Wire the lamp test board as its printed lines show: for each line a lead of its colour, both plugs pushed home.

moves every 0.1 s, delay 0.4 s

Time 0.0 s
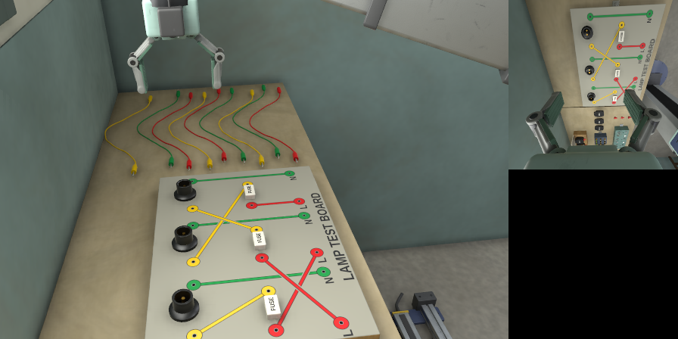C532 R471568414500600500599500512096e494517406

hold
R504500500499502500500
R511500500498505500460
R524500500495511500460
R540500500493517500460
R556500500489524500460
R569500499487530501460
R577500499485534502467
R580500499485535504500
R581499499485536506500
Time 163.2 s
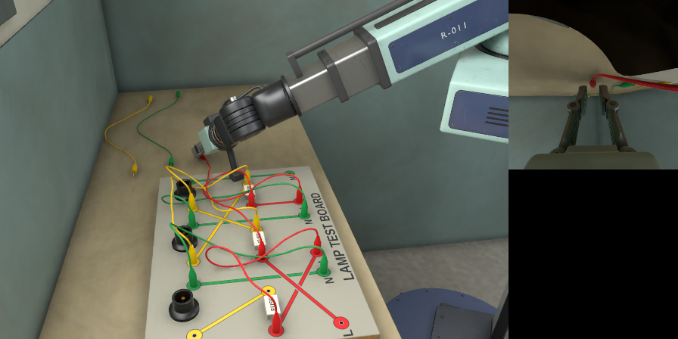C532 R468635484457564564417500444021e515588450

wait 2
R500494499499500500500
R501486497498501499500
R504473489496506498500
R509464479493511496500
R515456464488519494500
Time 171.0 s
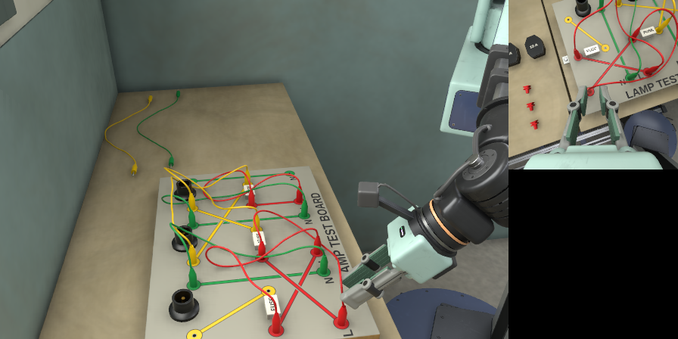C532 R531617362441580511519500598020e577566376

R455493570489520477500
R455493570488520478500
R455494570487520479500
R455495571487520480500
R455497571485520480500
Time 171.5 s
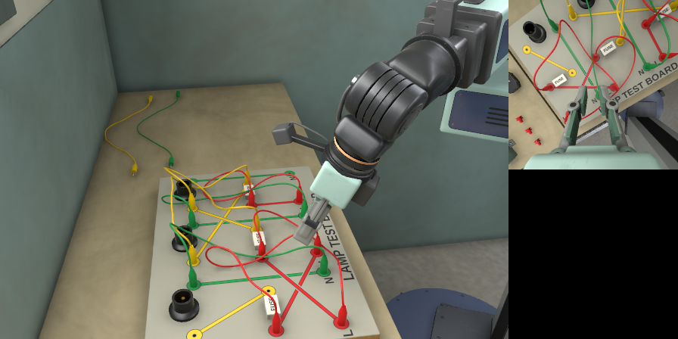C532 R516610386470594514542500591020e555553392

R455498571484520481500
R455500571483519482500
R455501570483519483500
R455503570482519484500
R455505570481519485500
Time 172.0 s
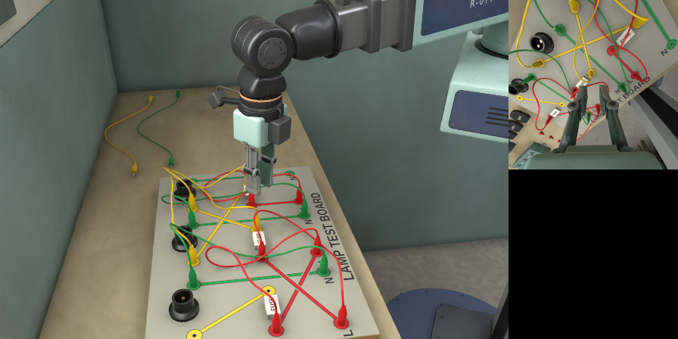C532 R499608413500600499565500576021e525549419

R455508570480519486500
R454511570479519487500
R454515569479519489500
R455518569479518490500
R455521568479518491500
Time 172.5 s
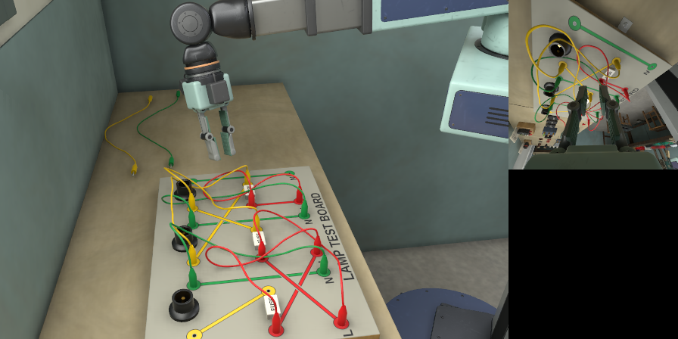C532 R481609441519594472583500556021e498552454

R456524567478518492500
R457527564479518493500
R460529559480517495500
R467529547483514496500
R475527535487510498500
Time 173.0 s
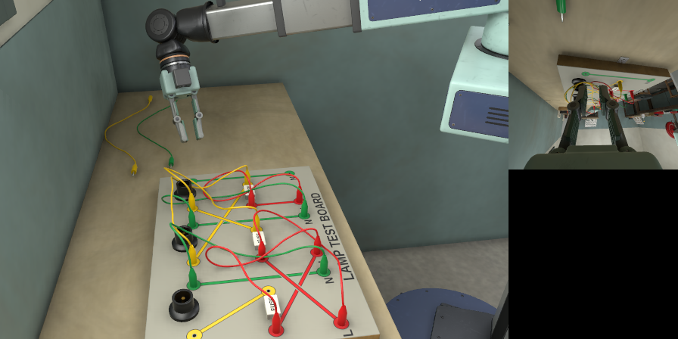C532 R464615468521578441594500534020e477564492

R484523520492507499500
R492517509
R497510502498502500500
hold
hold
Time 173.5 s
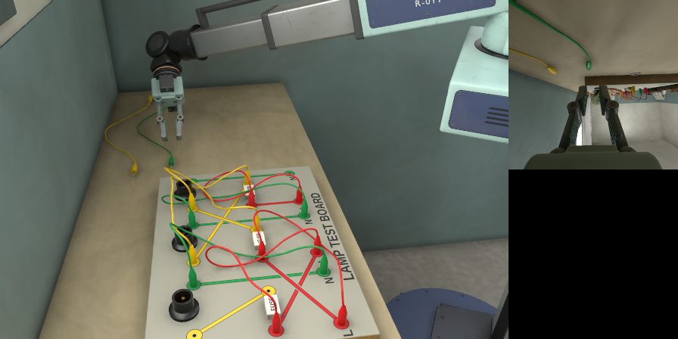C532 R450626488512559420599500515021e466584523

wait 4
R500503497
R501506493
R502512488500501500500
R503516485
R503518486501502500500
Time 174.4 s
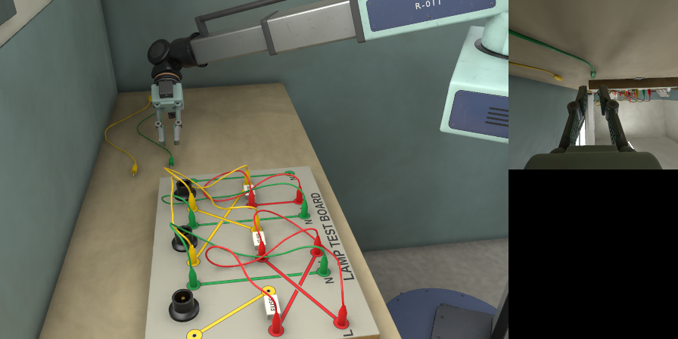C532 R448629489510557419599500512021e465590526

R502518488
R501514493
R501509496500500500479
hold
R500502499
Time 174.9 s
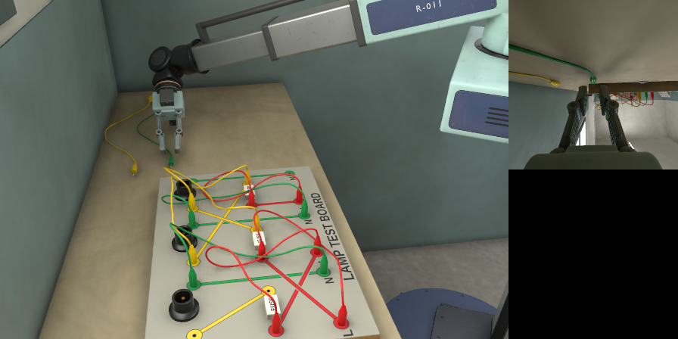C532 R449634485509557419599500511021e466593523

hold
hold
hold
hold
hold
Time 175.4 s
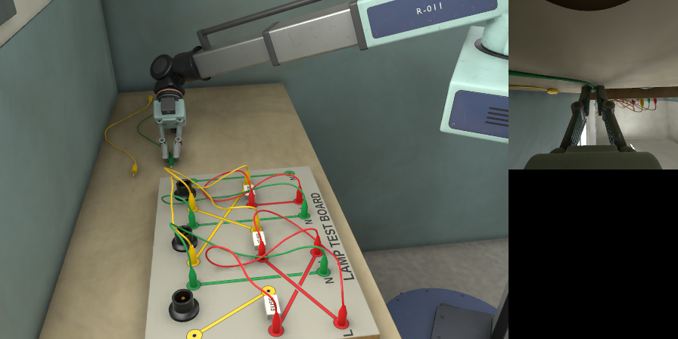C532 R450637483508558419599500510011e467596521

R500495500
R501488499501498500500
R506477498505491501500
R512469496509481502500
R521465494515468504500
R527466492519457507500
R533468491522448512500
R535471491522442516500
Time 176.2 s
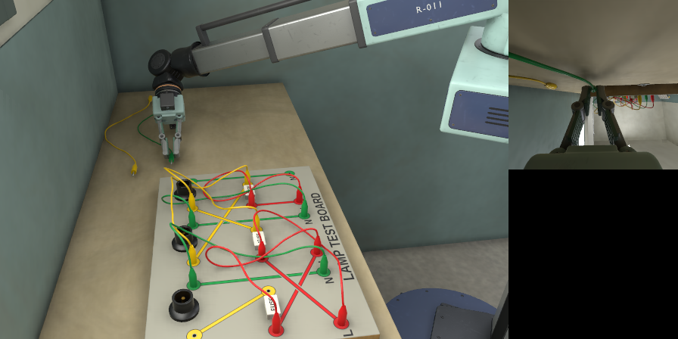C532 R450633483512560421599500515010e466593520

R536473491520439520500
R536475491518438523500
R535477490514438526500
R534478489509438528500
R533480488504438529500
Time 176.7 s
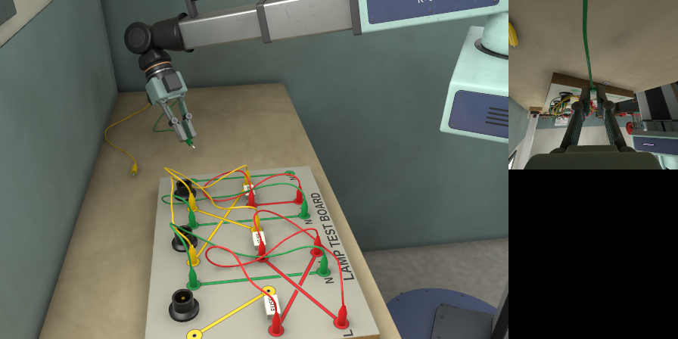C532 R461621479540581457572502569010e462572502

R533481488499438529500
R533483487494438528500
R534486485489438527500
R537489484484438525500
R540494482480438522500
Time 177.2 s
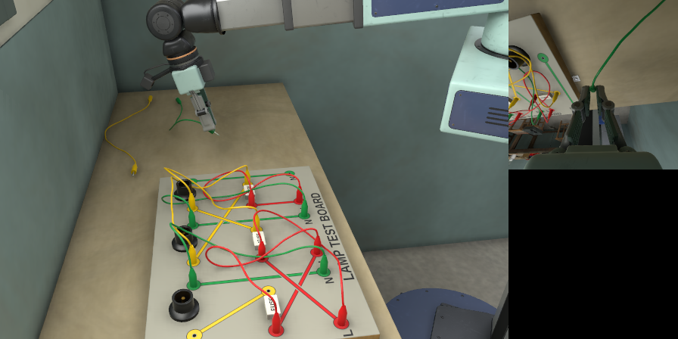C532 R475612475524597500496501600010e483555475

R545498481477439519500
R549503480474439515500
R553509479473440510500
R555515479473442506500
R550521481476449502500
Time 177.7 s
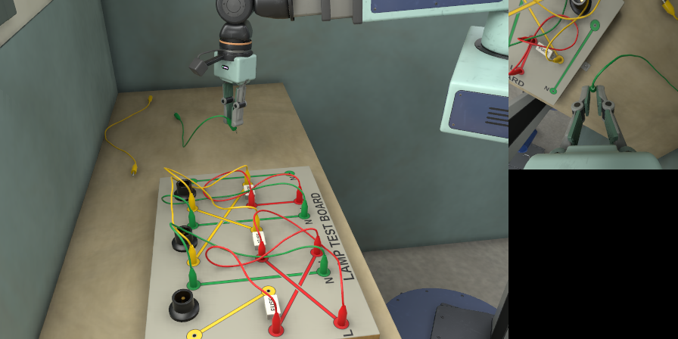C532 R489607469492599487422502563011e516549472

R543526484480458500500
R530528490487472498500
R518528494492483498500
R508523498
R503517500
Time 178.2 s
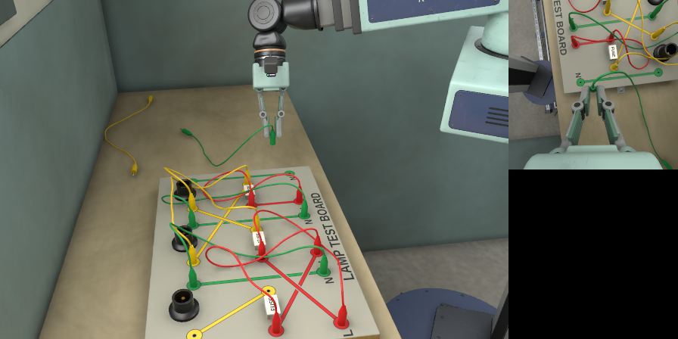C532 R508611462502588453400501497011e530556483

R501510500
hold
R500502500
hold
hold
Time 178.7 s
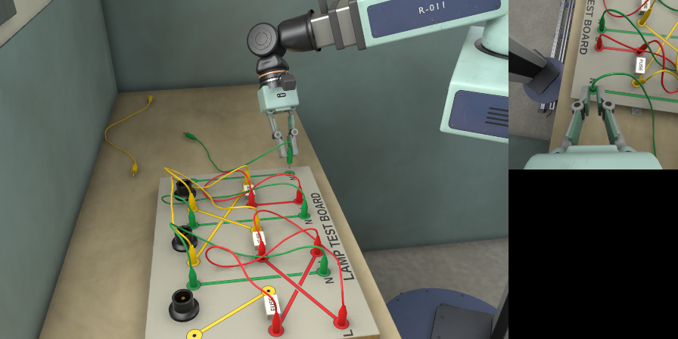C532 R515622459517582445404500471011e529567484

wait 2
R500501500
R500503500
R500506500
R500507500
R500507500
R500506500
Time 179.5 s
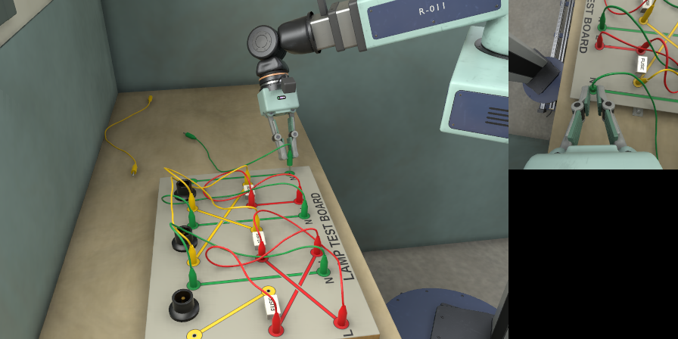C532 R515623459517582445404500471011e529568484

hold
hold
hold
R501503501
R501506501
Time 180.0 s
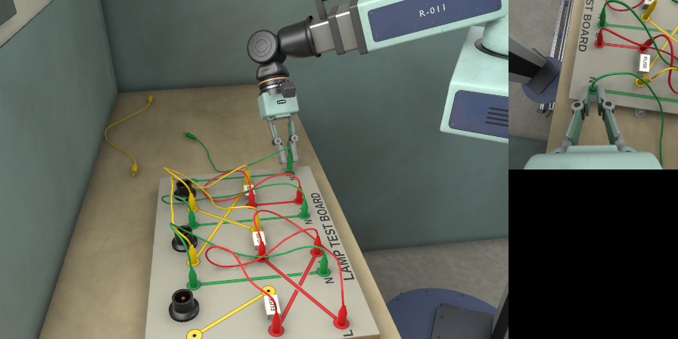C532 R515625459517582445404500471011e529570484

R500509501
R500512501
R500512501
R500512501
R500511500
R500508500
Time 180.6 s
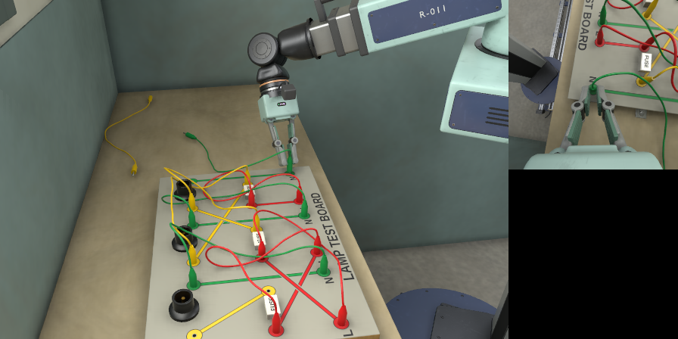C532 R516627459517581444404500471010e529572485

R500504500
R500501500
R500500500
hold
hold
R500500501501500501510
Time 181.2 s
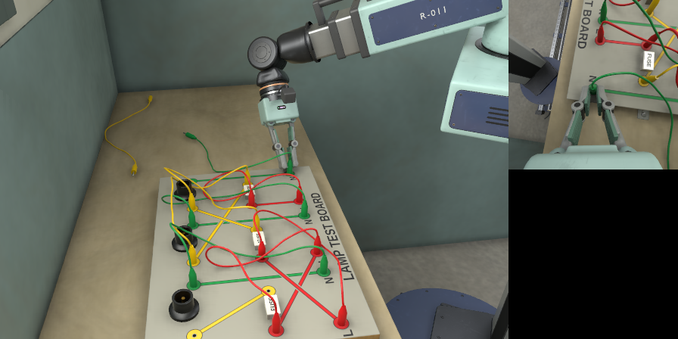C532 R516628459517581444404500471010e529573485

hold
hold
R500500500500500500500
hold
hold
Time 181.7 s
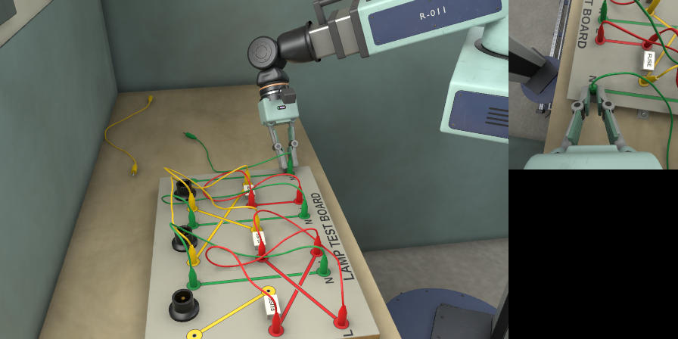C532 R516628459517582445404500471010e529573484

R500493501
R498485504501499500500
R494474510504498501500
R487468517510496503500
R475470527521493508500
R463477537533489513500
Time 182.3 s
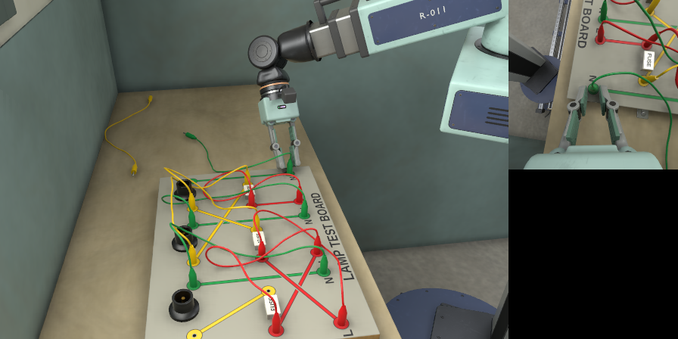C532 R516627459516582445404500471021e529573484

R450491546544484519500
R440502553552481525500
R433509557556480531500
R431511558556479535500
R433511555552480536500
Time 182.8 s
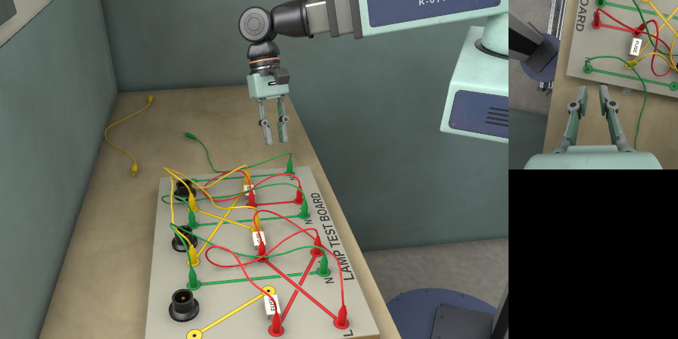C532 R508617468513594467407500463021e525560483

R437511550547480536500
R444512542539482533500
R453514534532484528500
R466515523522488521500
R478515514513492513500
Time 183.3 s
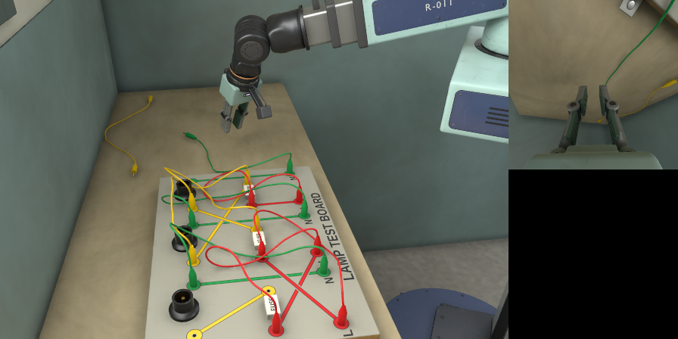C532 R483621491473589536420500440021e522562469

R489512506
hold
hold
hold
hold
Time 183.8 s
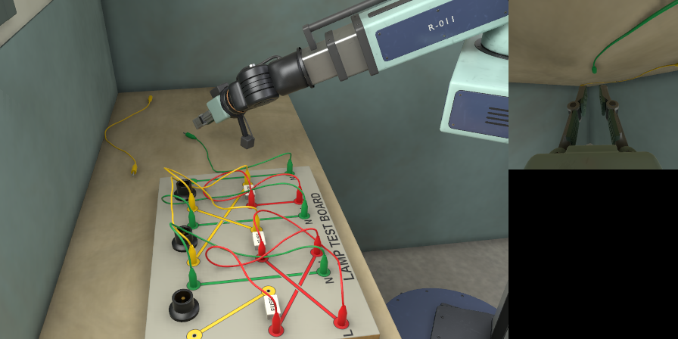C532 R467625503441559556431500427021e524581469

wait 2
R497503502
R494505505
R489511510
R485515514
R483520516
R483522516
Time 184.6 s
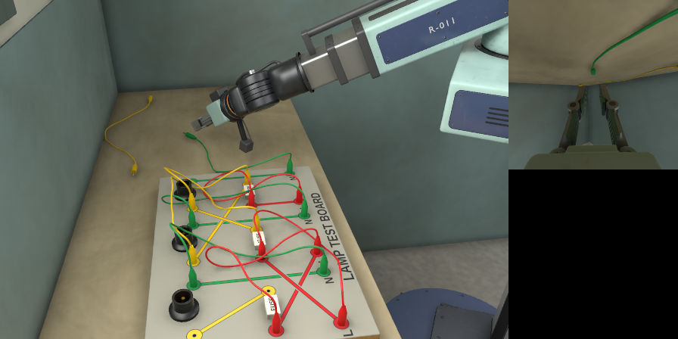C532 R467627503440557556432500427021e523584469

R486520512
R491517509
R495511505
R498507502500500500479
R499504500
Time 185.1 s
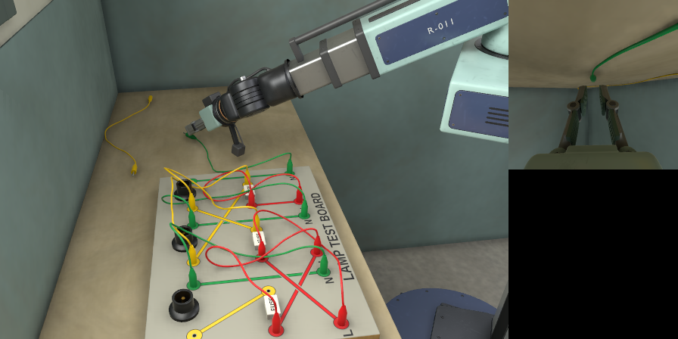C532 R462632507440557556432500427021e518589473

hold
hold
hold
hold
R500495499
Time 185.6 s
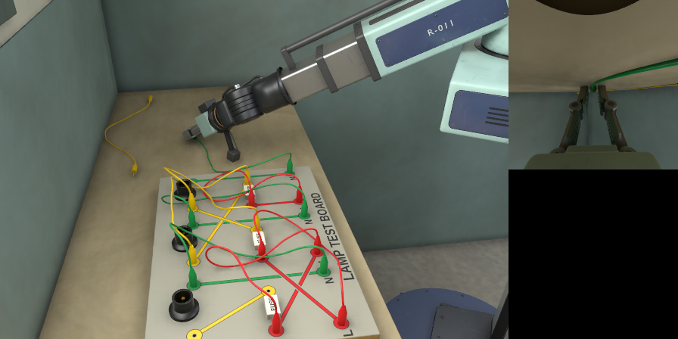C532 R459637510440557556432500427011e515593475

R500487498498502499500
R502475493495508496500
R504465485491516492500
R507459474483526487500
R509458462475535483500
R512460452467542482500
R512463446462547484500
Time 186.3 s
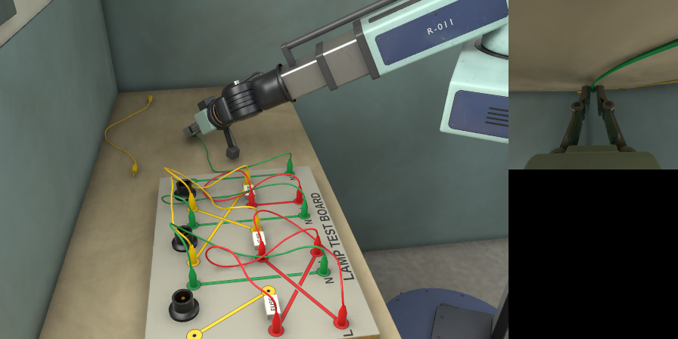C532 R459634510442559556430500428011e514590475

R512466443459549488500
R511468442457550493500
R511473442456551500500
R510478442457551505500
R509486443458551512500
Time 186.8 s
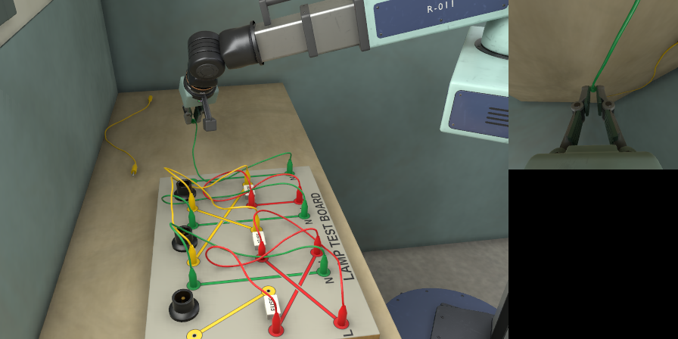C532 R462620498476581553408498461011e498565467

R507494444460551517500
R506504446464551522500
R505513449468549525500
R505522457475543524500
R504527467481534521500
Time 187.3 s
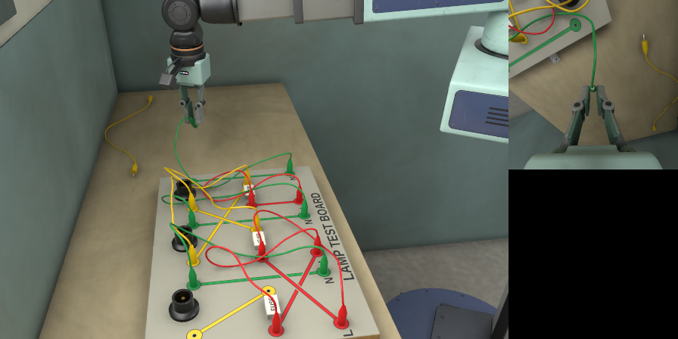C532 R466609473498600500406498535011e492549471

R503529479488523515500
R502529489494514509500
R501524496
R501518498
hold
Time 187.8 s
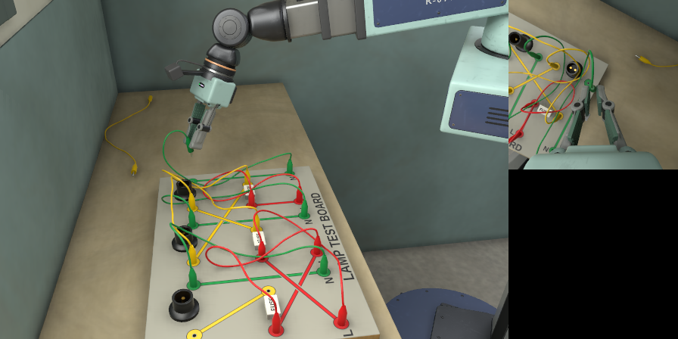C532 R468614454459587473444499583011e516559468

R500505500
hold
hold
hold
hold
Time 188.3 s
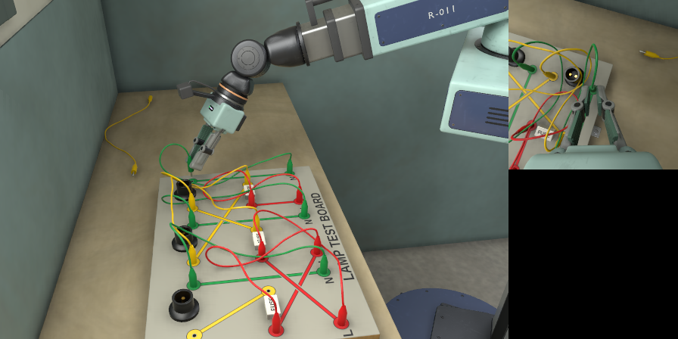C532 R469622451449582474454500589011e522568465

hold
R500502500
R500504500
R501506500
R501508500
R501507500
R500507500
hold
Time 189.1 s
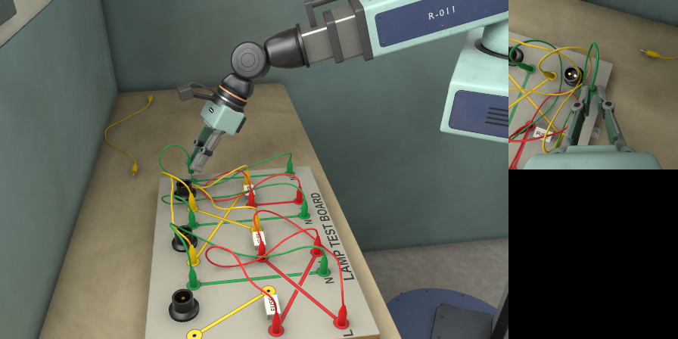C532 R469623451449582474454500589011e521569465

hold
hold
hold
R500503500
R500505500
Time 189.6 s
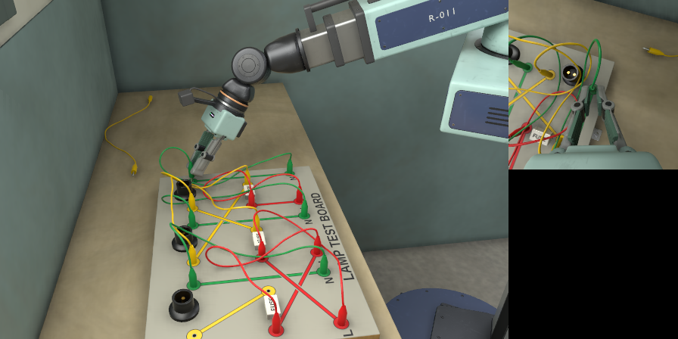C532 R469626451449582474454500589011e522571465

R500509500
R500511500
R500511500
R500511500
R500509500500500499500
R500507500
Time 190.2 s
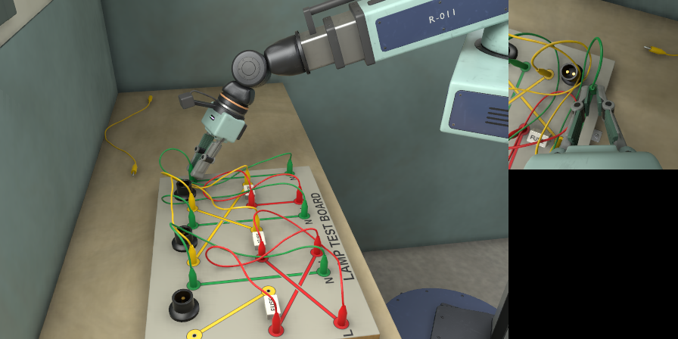C532 R469627451449582474454500589011e521572465

R500504500
R500501500
hold
hold
hold
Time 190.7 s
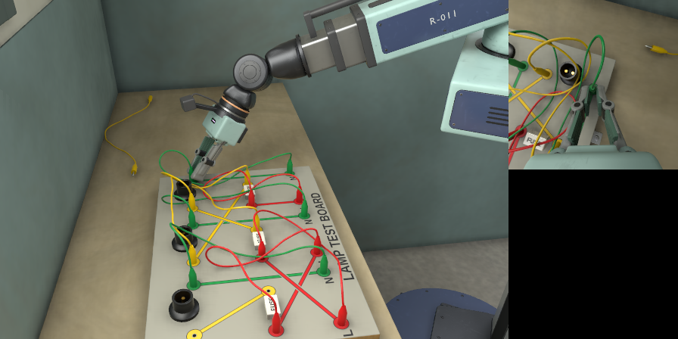C532 R469628451448581474455500589011e522574465

R500500500500500500500
hold
hold
hold
R500500500500500500510
R500500500500500500509
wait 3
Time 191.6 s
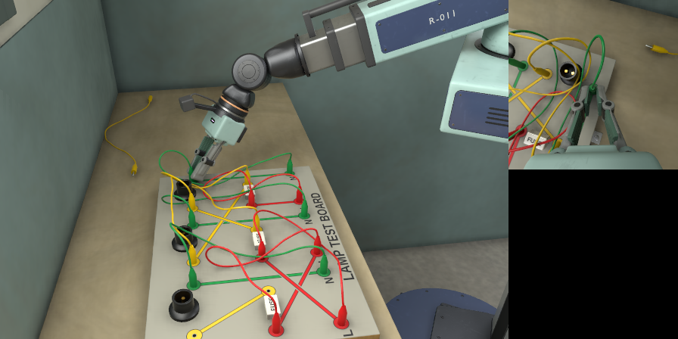C532 R469628451449582474455500589011e521574465

hold
R501494501
R502486502500501499500
R503474504501503497500
R501465507502507495503
R495462512505514489500
R488465518506523482500
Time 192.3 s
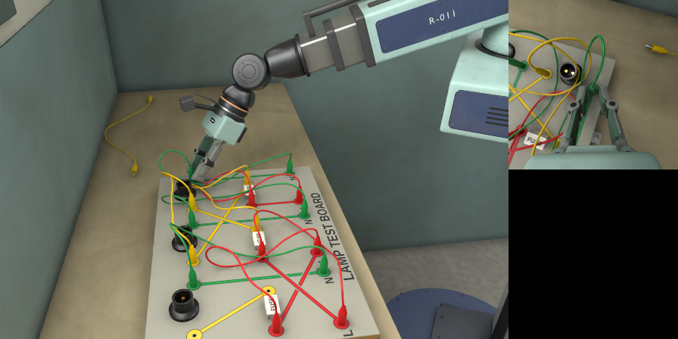C532 R469628451449582474454500589020e522573465

R478475524507533473500
R470486528506541467500
R465496530503546462500
R463503530499548460500
R463508529493549460500
